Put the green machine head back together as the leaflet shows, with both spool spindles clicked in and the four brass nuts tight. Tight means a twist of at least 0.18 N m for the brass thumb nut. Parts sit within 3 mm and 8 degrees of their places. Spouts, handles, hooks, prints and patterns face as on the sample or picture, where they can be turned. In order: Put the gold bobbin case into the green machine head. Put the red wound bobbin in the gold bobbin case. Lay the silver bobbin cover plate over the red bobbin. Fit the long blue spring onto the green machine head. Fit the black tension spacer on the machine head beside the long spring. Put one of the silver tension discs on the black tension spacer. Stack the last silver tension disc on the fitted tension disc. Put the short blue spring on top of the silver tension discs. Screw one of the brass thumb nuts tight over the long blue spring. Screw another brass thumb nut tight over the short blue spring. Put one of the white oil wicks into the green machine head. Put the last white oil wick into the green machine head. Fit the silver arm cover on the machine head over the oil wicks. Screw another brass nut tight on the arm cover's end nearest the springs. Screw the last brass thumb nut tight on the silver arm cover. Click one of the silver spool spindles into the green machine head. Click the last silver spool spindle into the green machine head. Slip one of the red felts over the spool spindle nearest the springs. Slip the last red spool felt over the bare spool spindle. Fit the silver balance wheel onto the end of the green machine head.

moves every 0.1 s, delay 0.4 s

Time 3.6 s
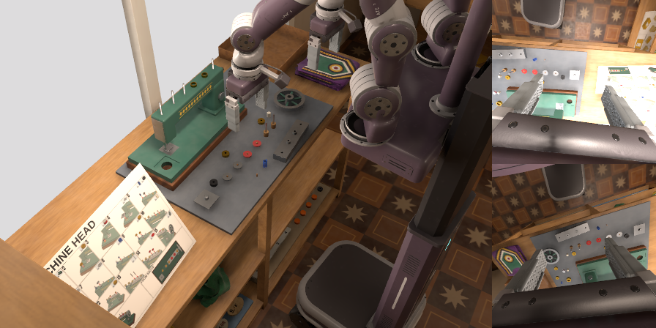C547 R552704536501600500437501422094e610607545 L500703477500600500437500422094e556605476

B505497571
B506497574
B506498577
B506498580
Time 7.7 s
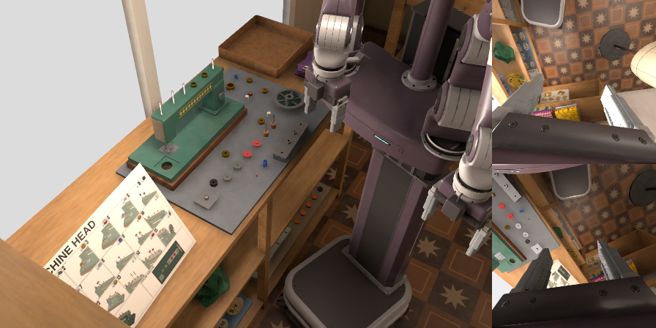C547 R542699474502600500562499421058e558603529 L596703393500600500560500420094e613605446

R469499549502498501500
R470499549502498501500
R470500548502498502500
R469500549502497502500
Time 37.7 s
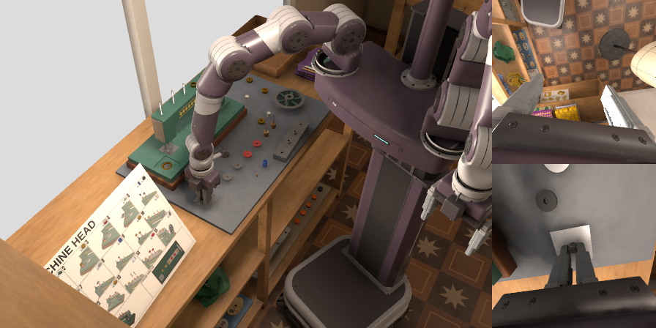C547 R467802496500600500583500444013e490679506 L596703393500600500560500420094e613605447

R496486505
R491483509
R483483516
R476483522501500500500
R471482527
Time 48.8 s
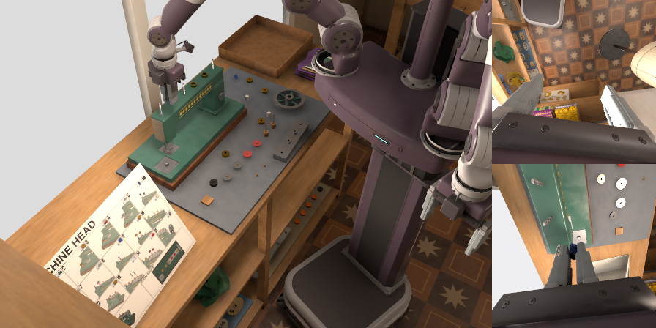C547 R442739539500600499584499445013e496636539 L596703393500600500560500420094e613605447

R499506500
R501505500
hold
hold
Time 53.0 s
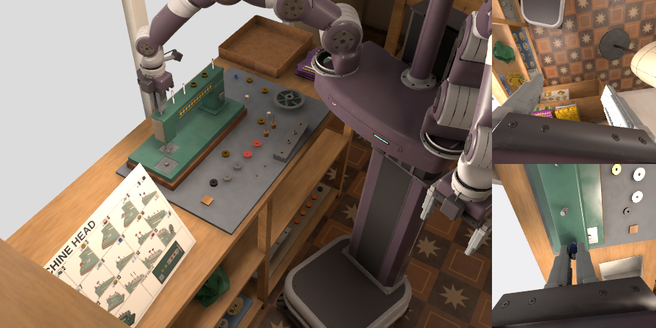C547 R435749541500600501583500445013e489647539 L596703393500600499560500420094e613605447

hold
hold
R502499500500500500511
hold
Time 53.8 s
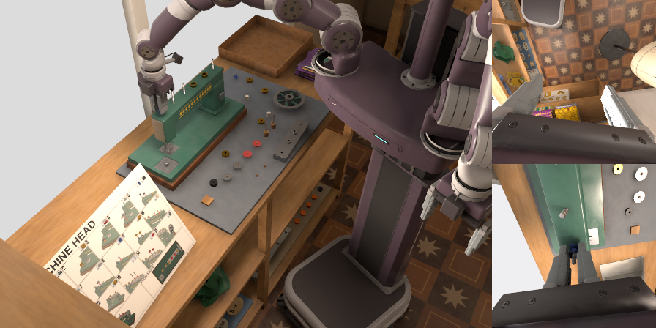C547 R435751541500600501583500445025e488649539 L596703393500600499560500420094e613605447

R501488500
R502479500
R503473499500500500516
R507476496
R514484492
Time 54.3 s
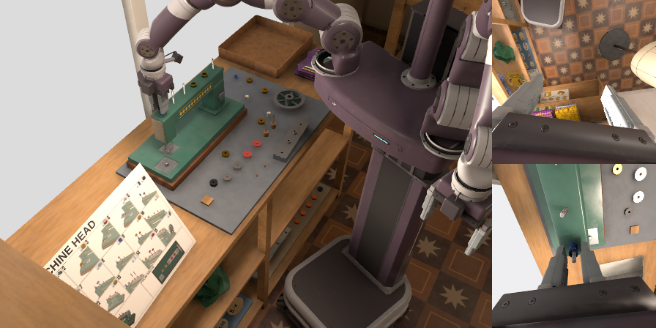C547 R435749541500600501583500445024e489648539 L596703393500600499560500420094e613605447

R523492486
R530500481
R531511480
R528523482
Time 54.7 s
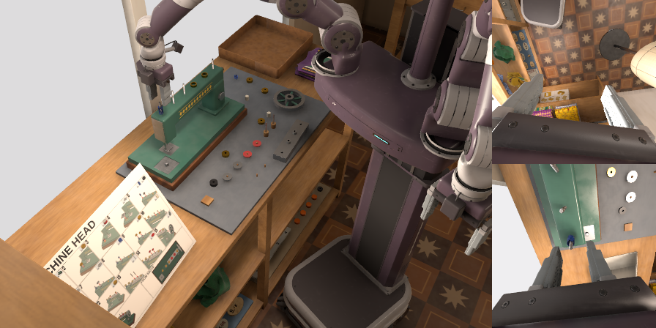C547 R437740539500600501583500445040e492641539 L596703393500600499560500420094e613605447

R525535484499500500500
R522544485
R521548486
R522548486499499500500e485527488 Le500501500
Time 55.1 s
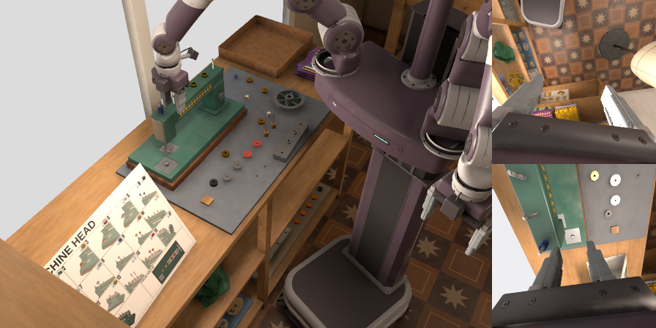C547 R449743531500600501583501444040e497635535 L596703393500600499560500420094e613605447

R522547486
R522548486
R522548486
R520545486
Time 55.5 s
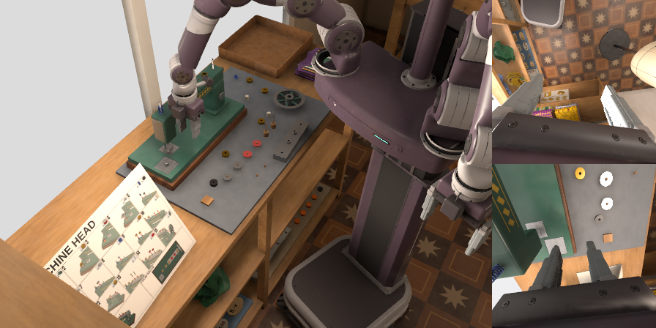C547 R458762525500600501583500445040e494643530 L596703393500600500560500420094e613605447

R518539488
R514532491
R510521494499500501500
R507512497
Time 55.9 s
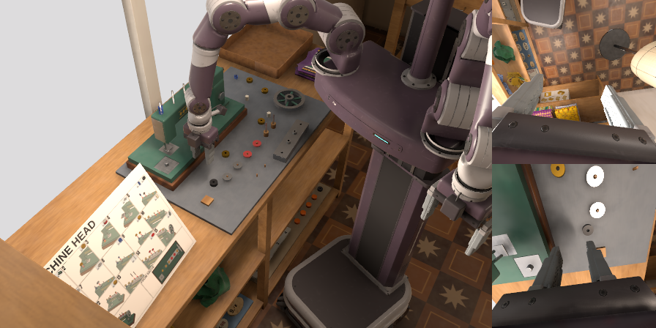C547 R468784518501600500584500445040e488657523 L596703393500600499560500420094e613606447

R503505499
hold
hold
hold
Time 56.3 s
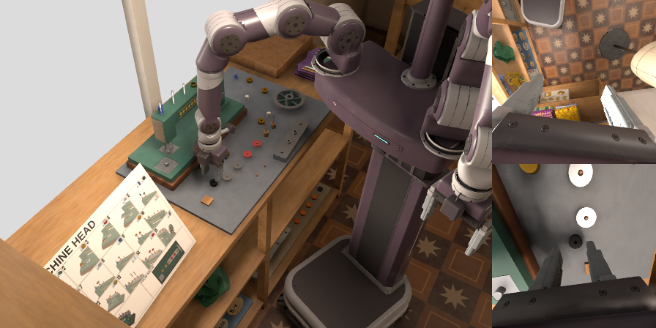C547 R473796515500600500583500445040e487670519 L596703393500600500560500420094e613606447

hold
hold
R500499500
hold
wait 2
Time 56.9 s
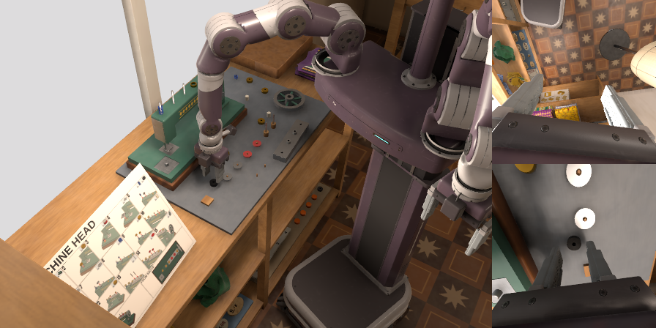C547 R473797515500600500584500445040e487671518 L596703393500600500560500420094e613606447

R501503501
R501507501
R501512501
R501516501
R501514501
R501509501
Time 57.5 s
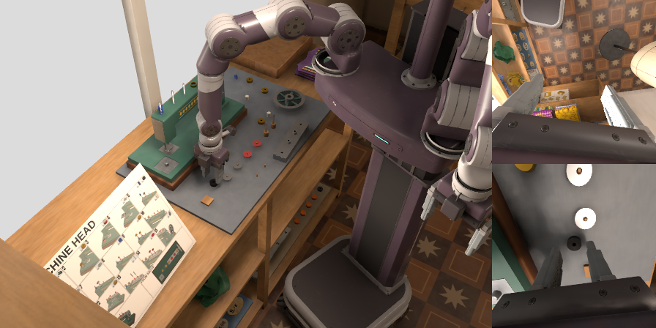C547 R473798515500600500584500445040e487672518 L596703393500600500560500420094e613606447

R501504500
hold
hold
R501499501500500500460
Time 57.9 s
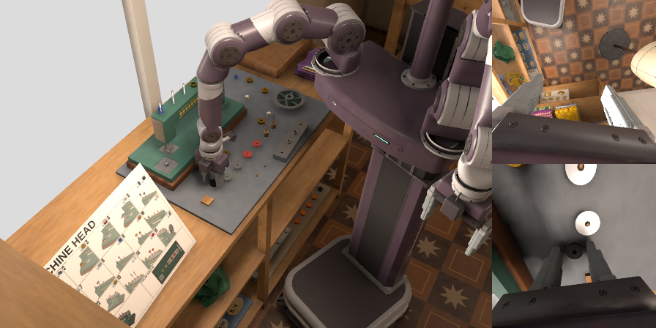C547 R473805515500600500584500445040e487678518 L596703393500600500560500420094e613606447

hold
hold
hold
hold
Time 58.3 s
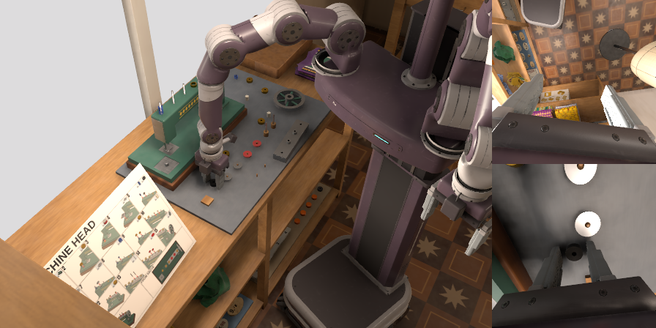C547 R473805515500600500584500445040e487679518 L596703393500600500560500420094e613606447

hold
R501494500
R500488501
R498480504
R496471508
R491462513
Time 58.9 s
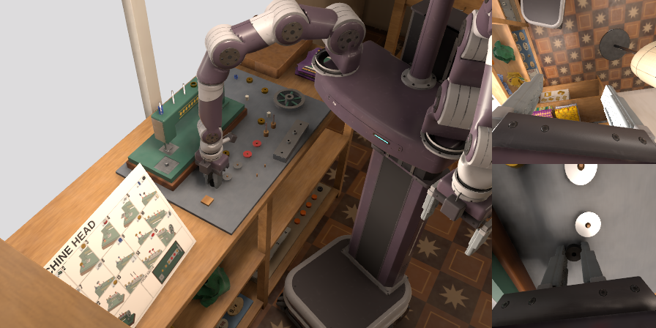C547 R473805515500600500584500445025e487679518 L596703393500600500560500420094e613606447

R488456518
R487453520
R487452520
R486451520
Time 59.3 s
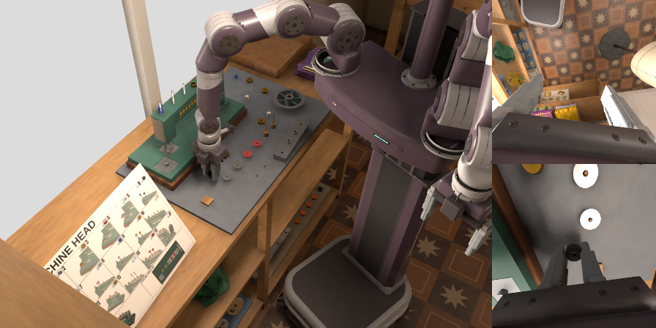C547 R471795517499600500584500445025e487671520 L596703393500600500560500420094e613606447

R486451520
R486452520
R487451520501500499500
R486451520
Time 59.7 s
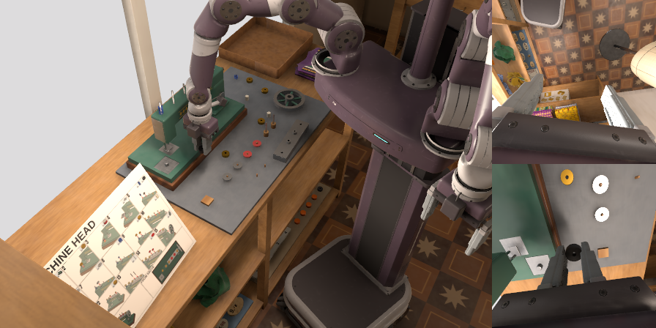C547 R465774525499600499584500445025e489653528 L596703393500600500560500420094e613606447

R486452521501501500500
R484458521
R482466522
R477479524
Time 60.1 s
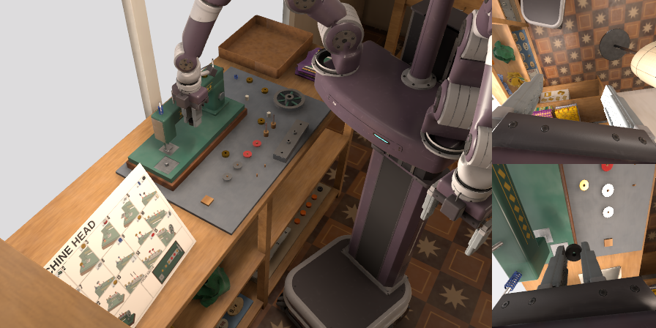C547 R459753533500600499584500445025e495638535 L596703393500600500560500420094e613606447

R474490524
R478498520501500500500
R485503514
R493506507
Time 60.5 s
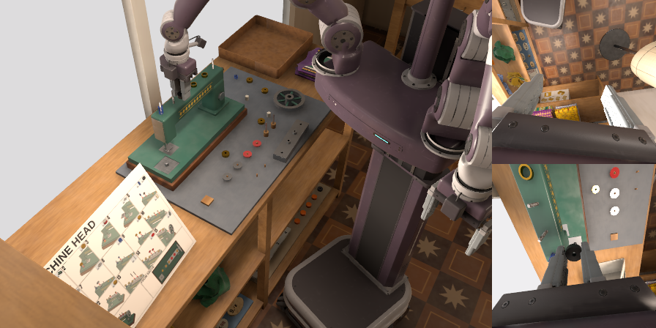C547 R451737543500600500583500445025e501630540 L596703393500600500560500420094e613606447

R499507503
R501504501
R501500500
hold
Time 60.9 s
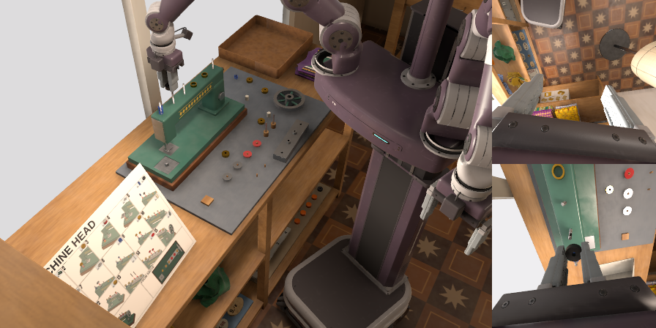C547 R442737550500600500583500445025e496635544 L596703393500600499560500420094e613606447

hold
hold
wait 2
R502499500
hold
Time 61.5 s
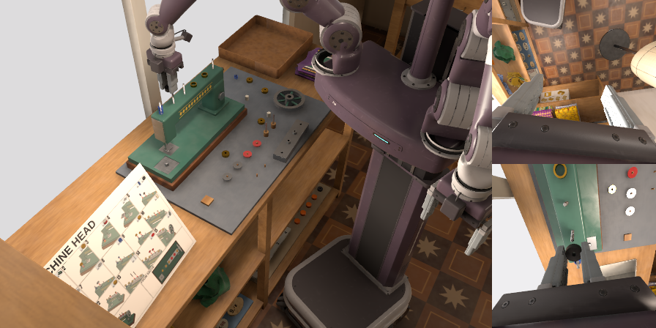C547 R442739551500600500583500445025e495636545 L596703393500600499560500420094e613606447

R502499500
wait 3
R502499502
R503500503
R503500503
R503500504
R503501504
R503501504
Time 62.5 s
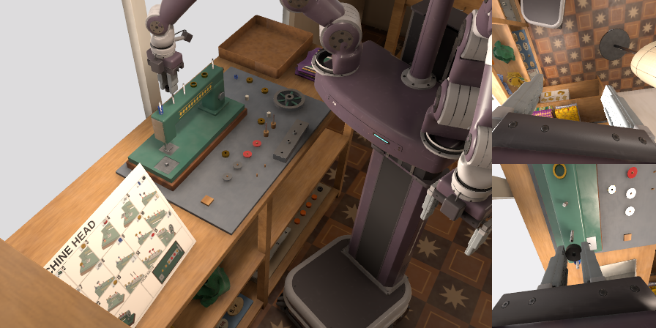C547 R442739551500600500583500445025e495636545 L596703393500600499560500420094e613606447

R503501503499499500500
R503500502
R503502502
R502503501
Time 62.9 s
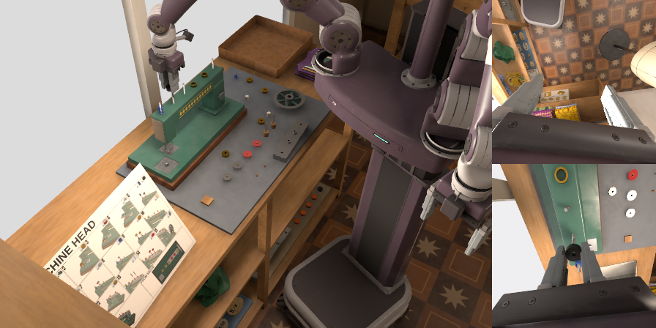C547 R443740552500600500583500445025e495636546 L596703393500600499560500420094e613606447

R501504500
R501504500
R501504500
R502504500
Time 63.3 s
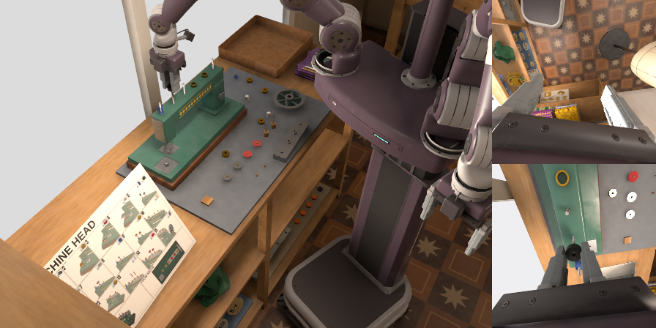C547 R444740553500600500584500445025e495637547 L596703393500600499560500420094e613606447

R502504500
R501505500
R501505500
R501504500
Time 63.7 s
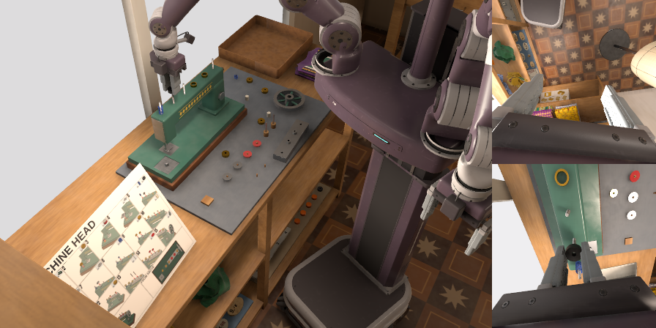C547 R443743553500600500584500445025e495638547 L596703393500600499560500420094e613606447

R501504500
R501504500
R502504500
R502504500
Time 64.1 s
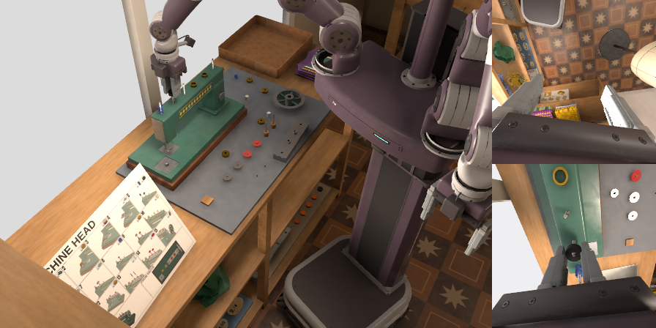C547 R444745553500600500584500445025e494640547 L596703393500600499560500420094e613606447

R501504500
R501504500
R501504501
R502505501
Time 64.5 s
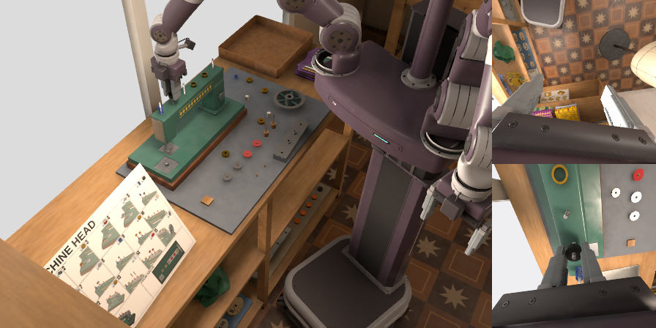C547 R443747553500600500584500445025e493641547 L596703393500600499560500420094e613606447

R502505500
R502504500
R501504500
R501504500
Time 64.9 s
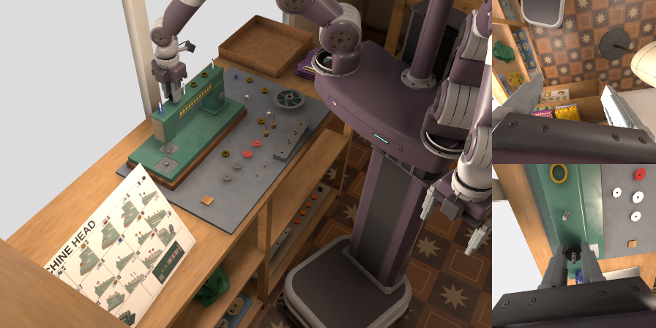C547 R443750553500600500584500445025e492643547 L596703393500600499560500420094e613606447

R501504500
R501503500
hold
hold
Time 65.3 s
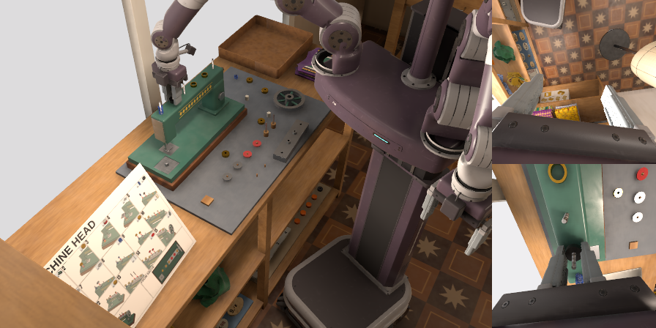C547 R444753553500600500584500445025e491644547 L596703393500600499560500420094e613606447

hold
R502499500500500500511
hold
hold
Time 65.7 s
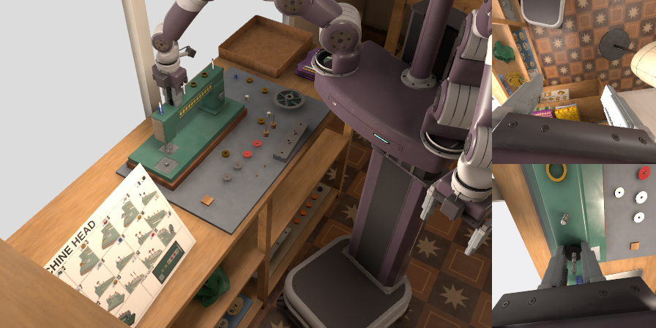C547 R444754553500600500584500445025e491646547 L596703393500600499560500420094e613606447

hold
R501496500
R501492500
R501484500
R502474501
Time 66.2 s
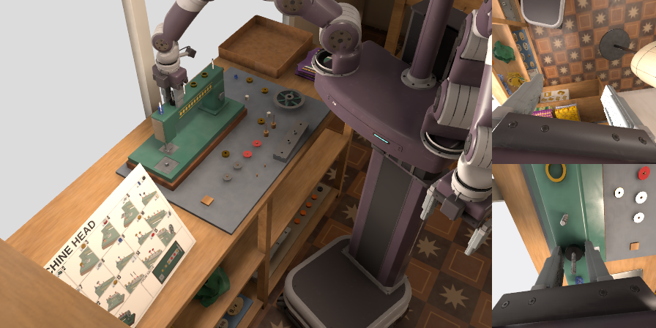C547 R444754553500600500584500445036e491646547 L596703393500600499560500420094e613606447

R503469500
R504471498
R509478494500500500510
R517487489
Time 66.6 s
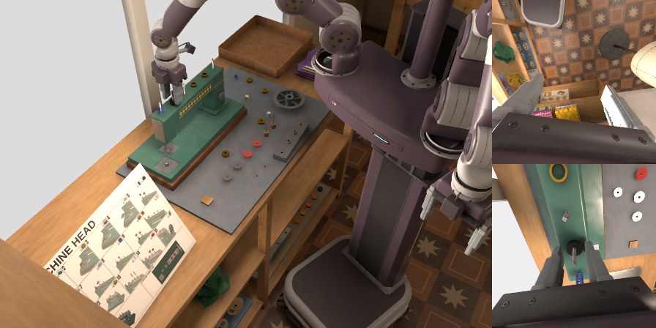C547 R443749553500600500584500445036e492643547 L596703393500600499560500420094e613606447

R524496483
R530503478
R530514478
R527527479
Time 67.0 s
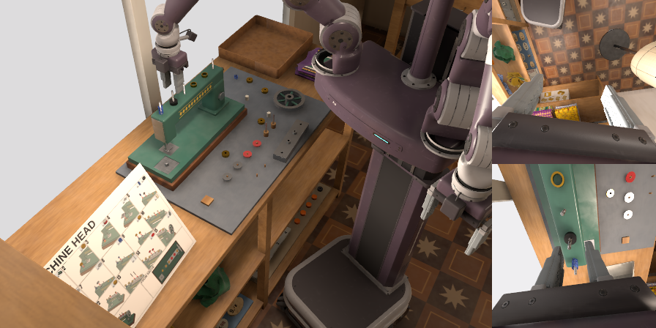C547 R445739552500600500584500445036e497635546 L596703393500600499560500420094e613606447

R524537481
R523543482
R522544482
R523544481
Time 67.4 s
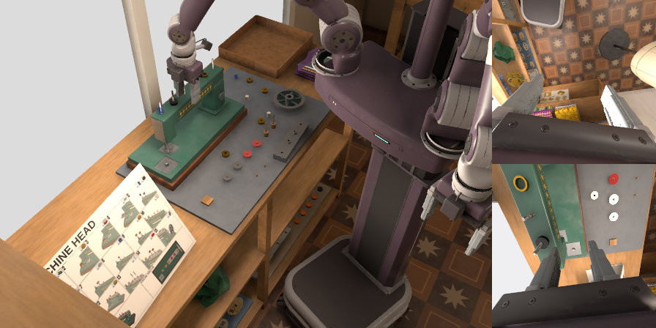C547 R458743542500600500584500445046e501630541 L596703393500600499560500420094e613606447

R523544481e483530485 Le500501500
R523544482
R522544482
R521543482
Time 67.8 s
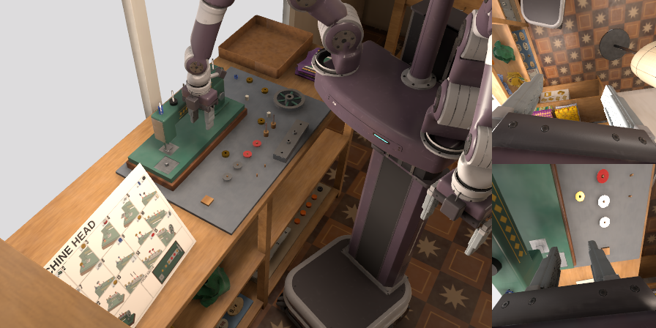C547 R468762534500600500584500445046e496639536 L596703393500600499560500420094e613606447

R520539483
R517532486e493530483 Le500501500
R513524491e494523488
R509515495e497515492
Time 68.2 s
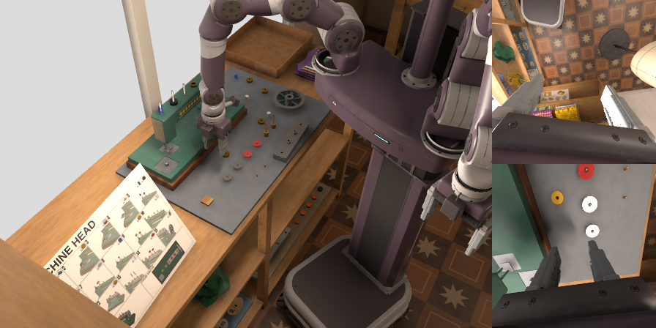C547 R477782526501600500584500445046e490653528 L596703393500600499560500420094e613606447

R505507497
hold
hold
hold
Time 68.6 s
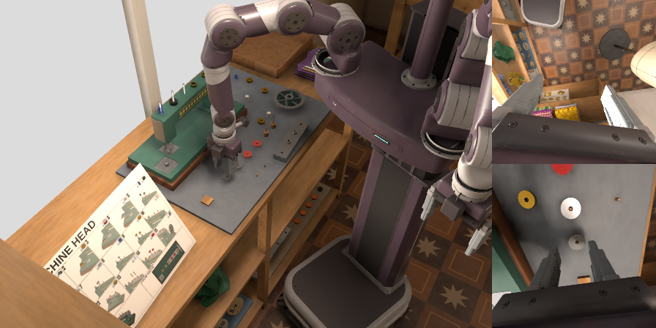C547 R483794521500600501584500445046e487667521 L596703393500600499560500420094e613606447

hold
hold
R500500501
hold
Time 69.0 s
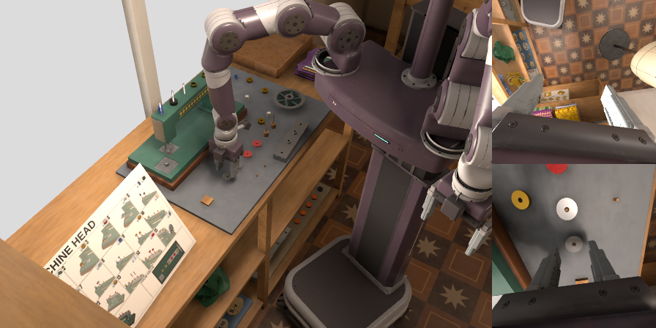C547 R484796520500600501584500445046e487669520 L596703393500600499560500420094e613606447

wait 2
R501502500 Le501505503
R501506500
R501511500499501500500
R500514500
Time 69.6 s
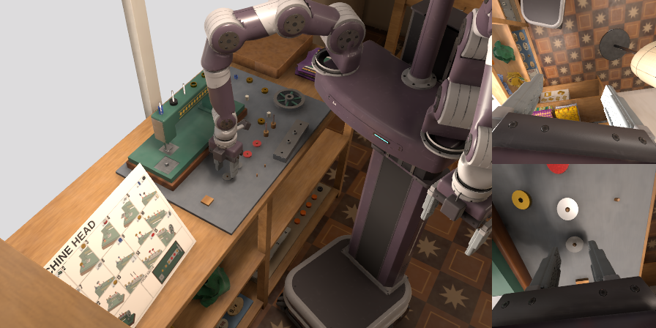C547 R484797520500600500584500445046e487669520 L596703393500600500560500420094e613606447

R501512500
R501508500
hold
hold
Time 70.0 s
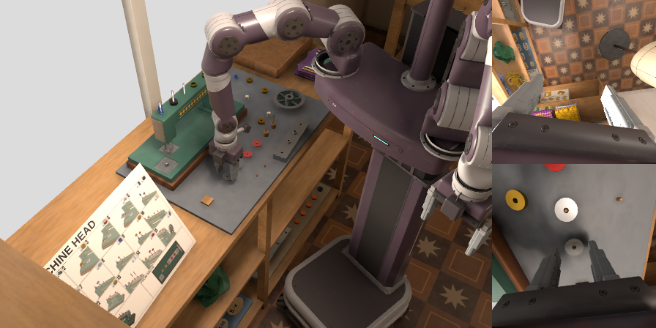C547 R484801520500600500583500444046e487672520 L596703393500600500560500420094e613607448

R501499500500500501460
R501500500500500501460
R500499501500499500469
hold
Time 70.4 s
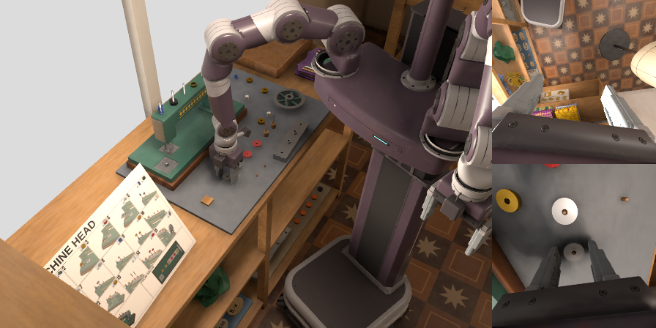C547 R484804520500600500583500444046e486676520 L596703393500600500560500420094e613607448

hold
R501500500
hold
hold
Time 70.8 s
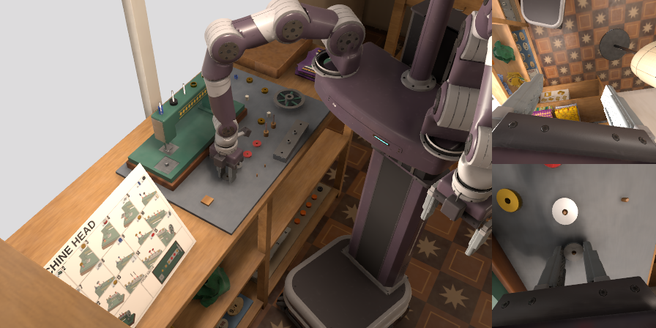C547 R484804520500600500584500445031e486676520 L596703393500600500560500420094e613607448

hold
R501495500
R501489501
R498479503
R495471505
R489464510
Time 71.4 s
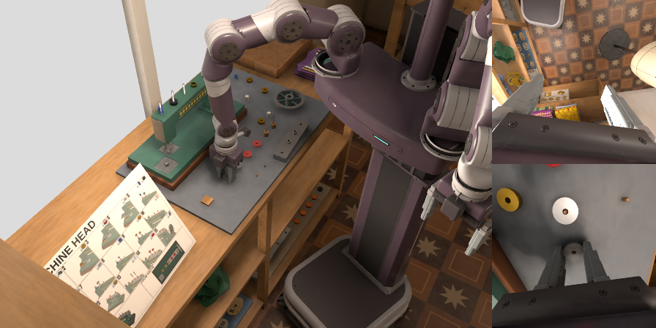C547 R484804520500600500584500445031e486676520 L596703393500600500560500420094e613607448

R482458515
R479455517e511462519 Le500499500
R477454517
R477454517
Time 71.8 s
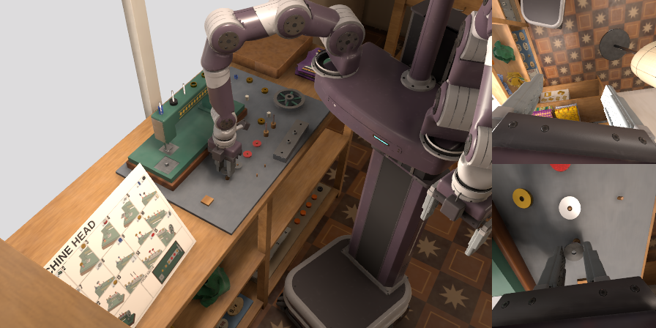C547 R483795521499600500584500445031e487668522 L596703393500600500560500420094e613607448

R478454517
R478454517501500500500
R478454518
R477453518
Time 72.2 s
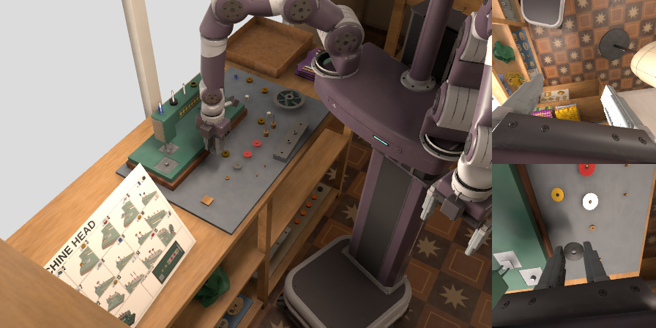C547 R474777527499600499584500445031e491651530 L596703393500600499560500420094e613607448

R477454517
R477459518
R475466519501501499500
R471478521
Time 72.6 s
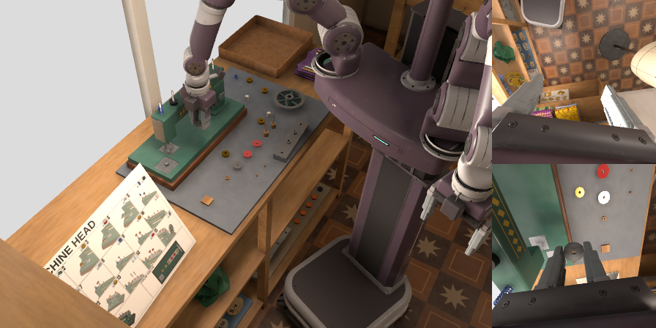C547 R465759533499600500584500445031e497637536 L596703393500600500560500420094e613607448

R470490522
R475499517
R483504512
R492507506
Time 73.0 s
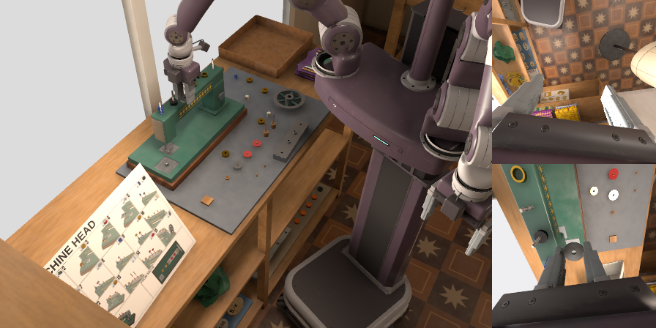C547 R453739542500600500583500445031e501631540 L596703393500600500560500420094e613607448

R499507502
R502504500
hold
hold
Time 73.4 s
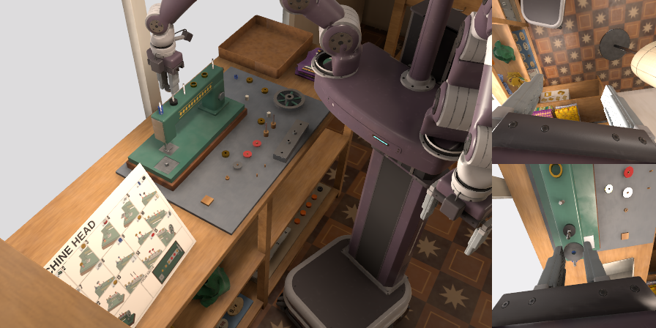C547 R442738550501600500583499444031e496637544 L596703393500600499560500420094e613607448

hold
hold
R502499501
R502499503
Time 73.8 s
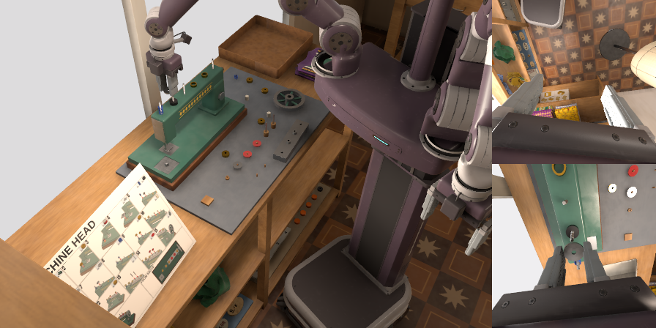C547 R442740550500600500583500444031e495638545 L596703393500600499560500420094e613607448

R503499504
R504500504
R504500504
R504499504500499501500
R504499504
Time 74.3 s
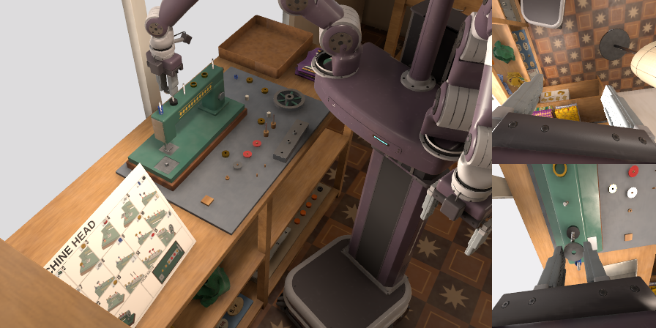C547 R442740551500600500583500444031e495638545 L596703393500600499560500420094e613607448

R503499503
R502500502
R502502501
R502503501
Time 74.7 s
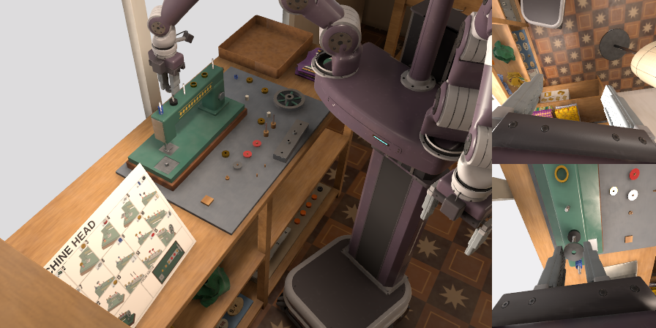C547 R443741552500600500583500445031e496638546 L596703393500600499560500420094e613607448

R501504500
R501504500
R501504500
R502504500
